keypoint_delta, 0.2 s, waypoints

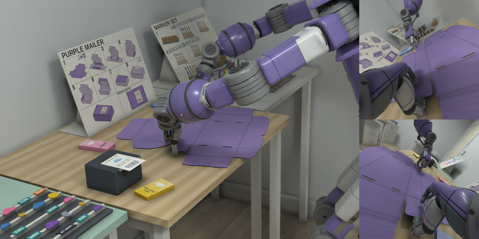R 35 750 2038, -5 100 -8, -51 -10 -86, 24, tips 17 19 107, 17 72 108, 6 43 74, -10 40 66. L -49 762 1735, 0 99 10, -2 10 -99, 24, tips 16 -19 108, 17 -72 107, 6 -44 74, -10 -40 66. Base. Camera 1548, -2 36 93, 100 5 0

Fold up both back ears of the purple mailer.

R498483490491499485507501512t501507497i500499500m500500500r500500500 L502486506501498514500501485t502494498i500500500m500500500r500500500 B500500500
